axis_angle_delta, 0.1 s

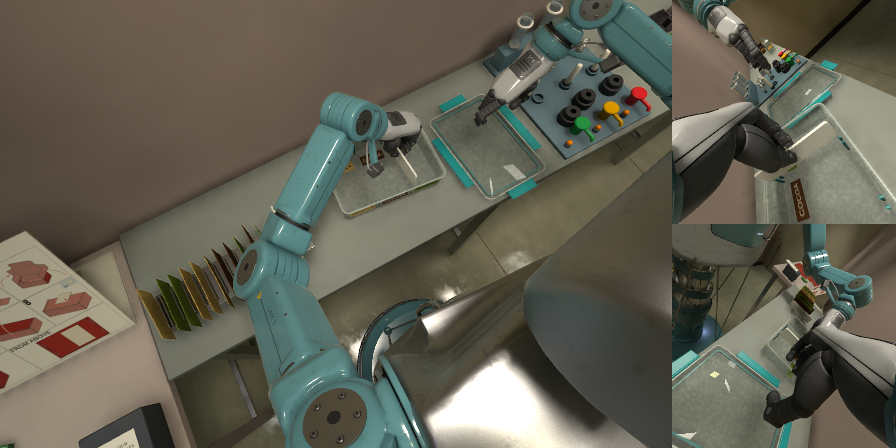R 429 -235 141, 0 0 -100, -8 100 0, 36, tips 15 12 112, 15 82 113, 6 44 74. L 469 -50 81, 1 -5 -100, -13 99 -5, 0, tips 15 -39 124, 22 -52 126, 4 -54 125. Base. Camera 134 204 786, 32 -9 -94, -40 -91 -5

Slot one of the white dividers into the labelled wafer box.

right position: 0.0 0.0 0.0; gripper: 3.7; thumb: 0.0 0.0 0.0; index: 0.0 0.0 0.1; middle: 0.0 0.0 0.0
left position: 0.0 0.0 -0.2; rotation: 0.00 0.00 -1.00 4.8; gripper: 0.0; thumb: 0.2 -1.3 -0.5; index: -0.1 0.9 -0.3; middle: 0.0 0.4 -0.2
base: 0.0 0.0 0.0
